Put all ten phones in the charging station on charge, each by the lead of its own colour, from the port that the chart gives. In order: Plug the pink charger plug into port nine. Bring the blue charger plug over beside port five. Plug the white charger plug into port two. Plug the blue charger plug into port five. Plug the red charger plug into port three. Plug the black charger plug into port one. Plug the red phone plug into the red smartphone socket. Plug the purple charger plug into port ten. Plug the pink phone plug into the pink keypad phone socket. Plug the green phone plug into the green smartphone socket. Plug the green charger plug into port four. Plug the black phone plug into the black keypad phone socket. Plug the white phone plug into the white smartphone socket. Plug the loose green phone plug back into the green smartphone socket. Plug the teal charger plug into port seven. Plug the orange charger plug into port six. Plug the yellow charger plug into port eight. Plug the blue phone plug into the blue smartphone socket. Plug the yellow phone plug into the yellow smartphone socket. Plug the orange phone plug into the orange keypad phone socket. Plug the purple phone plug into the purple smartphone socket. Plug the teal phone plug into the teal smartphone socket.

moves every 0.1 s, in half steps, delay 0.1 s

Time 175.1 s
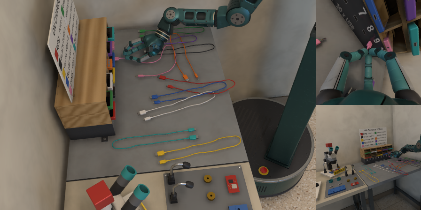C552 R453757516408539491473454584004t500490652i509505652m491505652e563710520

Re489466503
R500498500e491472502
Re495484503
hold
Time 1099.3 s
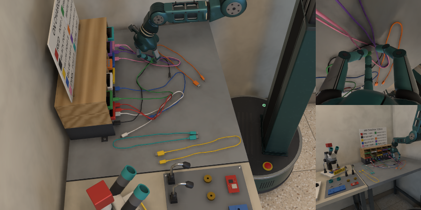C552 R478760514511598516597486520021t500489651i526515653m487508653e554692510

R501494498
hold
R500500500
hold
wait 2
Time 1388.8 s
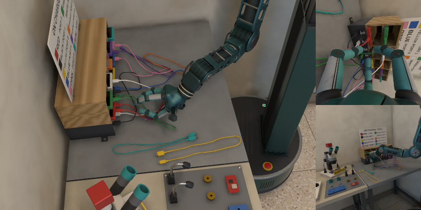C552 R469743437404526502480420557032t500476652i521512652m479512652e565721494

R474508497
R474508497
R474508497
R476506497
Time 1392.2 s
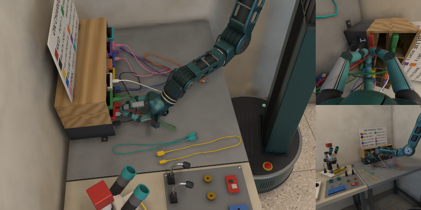C552 R457747435404526503480420556004t500491653i510506654m492505653e557718489

Rt500504498i490494495m510494494
Rt500505498i490494494m510494494
R498500501t500506497i490494494
hold
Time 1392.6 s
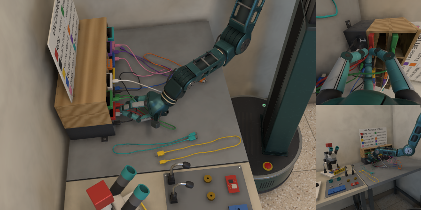C552 R457747435404526503480420556002t500491653i509505653m493504652e557718489

R496500501
R493500502
R493500502
R491500502
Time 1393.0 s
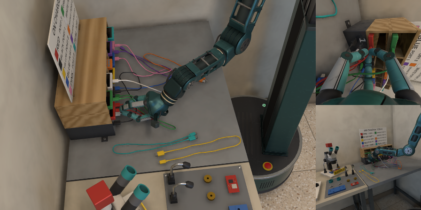C552 R457747435404526503480420556002t500491653i508505653m493504652e556718489

hold
R490500499t500501500m502499499
R487500501m504498498
R485500500t500503499m506497496
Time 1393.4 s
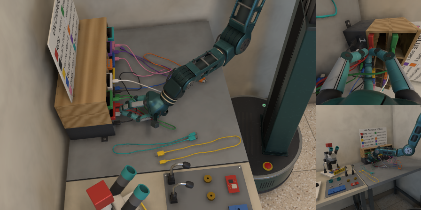C552 R456747435404527503480420556002t500490653i508505653m492504652e556718489

Rt500504498m508496495
Rt500506497m510494495
Rt500507496m509495495
hold
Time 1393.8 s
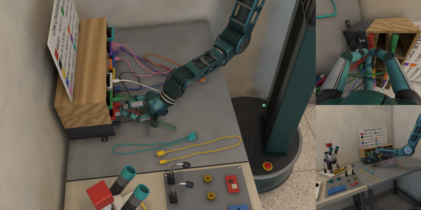C552 R456747435404527503480420556002t500491653i508505653m492504652e556718488

hold
hold
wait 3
R487498501
hold
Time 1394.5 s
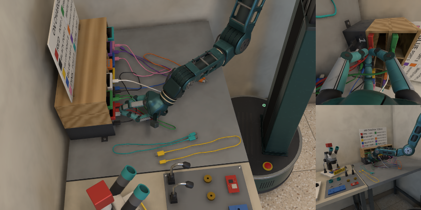C552 R456747435404527503480420556001t500491653i508505653m492504652e556718489

R487496503
hold
hold
R485500500
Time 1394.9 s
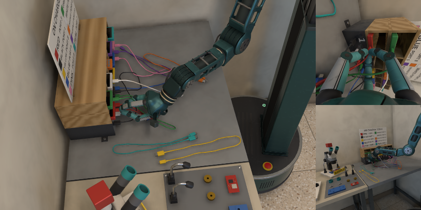C552 R456747436404527503479420556001t500491653i508505652m492504652e556718489

hold
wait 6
R490500499t500497500i502501500m497502501
R494502498t500491500i508505500m491505501
R499504498t500484500i515508500m485509501
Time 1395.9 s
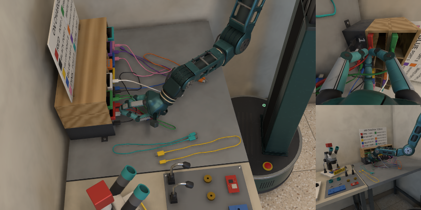C552 R456747436404527503480420556004t500489652i509505652m491505652e556718489

R505504497t500483499i516509499m485509500
Rt500493500i508505500m493504500
R506498500i501501500m499501500
R504498499t500502501i498499501
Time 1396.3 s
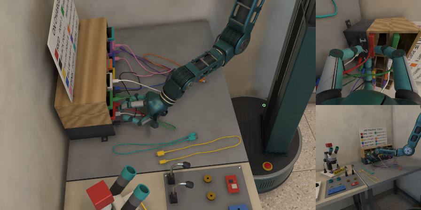C552 R457747435404526503480420556035t500474652i523513652m478513652e556718489

R504500499t500502500
R506500502t500501500
R512498503
R520494502
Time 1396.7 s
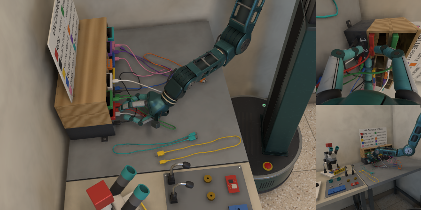C552 R458747435404527503480420556033t500475653i521512653m479512652e558719489

R524492503
R516494500
hold
hold
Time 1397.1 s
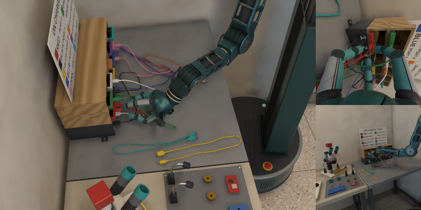C552 R462746436404526503480420556032t500475653i521512653m479512652e560719491

hold
hold
hold
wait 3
R528490504t500502500i498499500m501499500
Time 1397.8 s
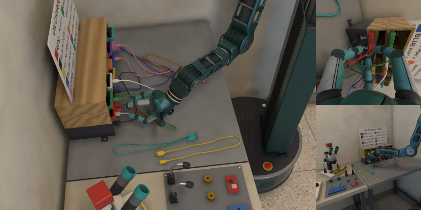C552 R461746436404526503480420556032t500475653i521512653m479512652e560719491

R559478504t500505500i495497500m506496500
R583474501502500501500t500505500m509495500
R583476494506496502500t500505500i495497500m504498500
R546486476524482505500t500505500i495497500m504498500
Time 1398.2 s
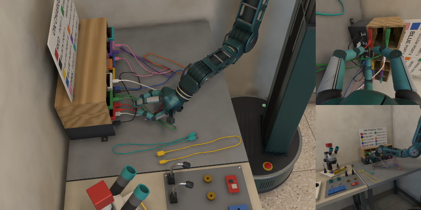C552 R474742436404526503480419555021t500480653i517510653m485509652e568722496

R504496457543468508500t500502499i497498499m502499499
R484502446554460509500t500507497i491495495m510494495
R485508444554458507500t500502499i497498499m502499499
R490510445553458505500t500506498i492496497m507496497
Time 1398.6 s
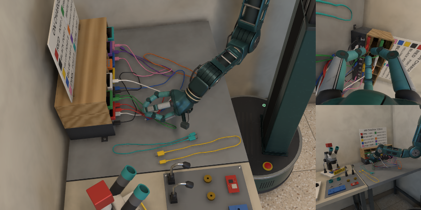C552 R476742425404523485475405517006t500487651i509505650m491505650e565720490

R494512446553456503500t500509496i489493494m510494494
R500514448552456500500t500498502i504502502m496502503
R501520451551454498500
R507522454551454496500
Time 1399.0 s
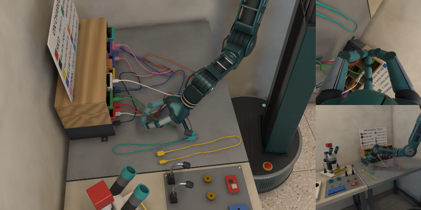C552 R476744415410530467477405477004t500489651i508505650m491505651e560717483

R509524459550454493500
R517524463548452491500
R519526468548452491500
R524526474547452488500
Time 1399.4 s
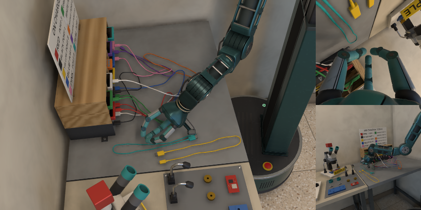C552 R479750406427549453488422439012t500486653i512507652m488507653e555713476

R527526478547452486500
R529522485546450484500
R534520491545450481500
R535518500543452479500
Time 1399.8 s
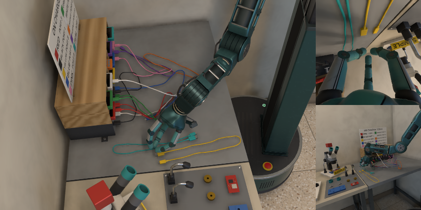C552 R486757402454575452511451414012t500486653i512507652m487507653e551708469

R538514505544452477500
R540506511543452475500
R543500516541452474500
R543494523541452472500
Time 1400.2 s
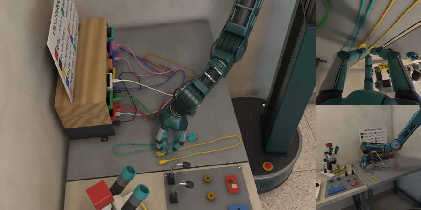C552 R496759404484593467536474410012t500486653i512507652m487507653e547702463

R544488527540452470500
R543480531538454467500
R543476533536456467500
R539484525529464471500
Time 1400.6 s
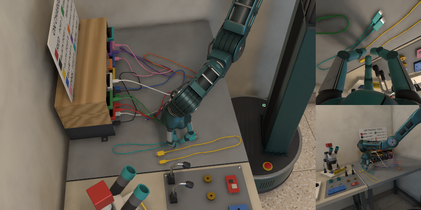C552 R504756410510599491558486420012t500486653i512507652m487507653e544695456

R531496517521474479500
R517502507512486489500
hold
R500500500
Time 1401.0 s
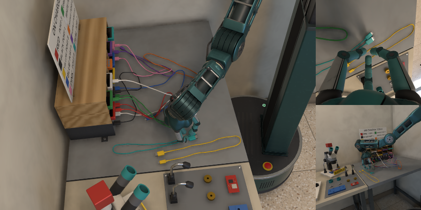C552 R510755414523597506569488428012t500486653i512507652m487507653e543692453

hold
Ri505503500
hold
hold
Ri505503500
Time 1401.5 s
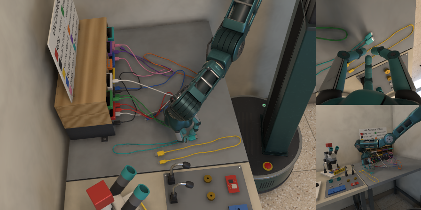C552 R510755414523597506569488428015t500486653i516509652m487507653e543692453

Ri505503500
Ri506503500
Ri506504500
Ri507504501
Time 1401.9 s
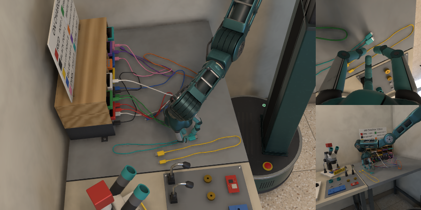C552 R510755414523597506568488428020t500485653i523513652m487507653e544692453

hold
Ri504502500
hold
hold
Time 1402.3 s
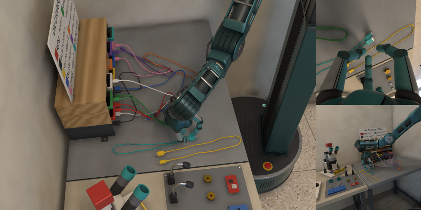C552 R510755414523597506568488428025t500485653i528516652m487507653e544692453

hold
R513512512486500498500
R526524526473500501500
R533530536466500501500
R532526534465500500500
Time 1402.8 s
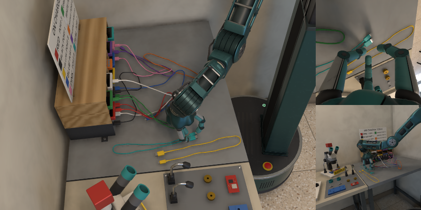C552 R514759417523597491569477431025t500485653i529517652m487507653e549705466

R521522521477500500500
R509518507
R501514498
R500514500
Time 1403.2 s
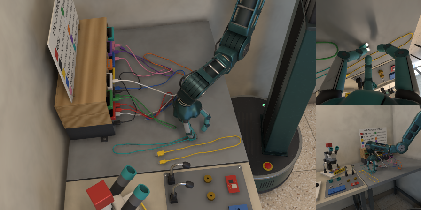C552 R517763420523595481569470434025t500485653i529517652m487507653e553711473

R499508504
R499504510
R500502516
R499502518
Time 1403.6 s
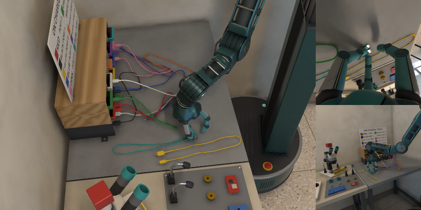C552 R517764421523595481569470434024t500487652i529517652m487507653e553712474

R498502520
R498502520
R498500520
R498498520
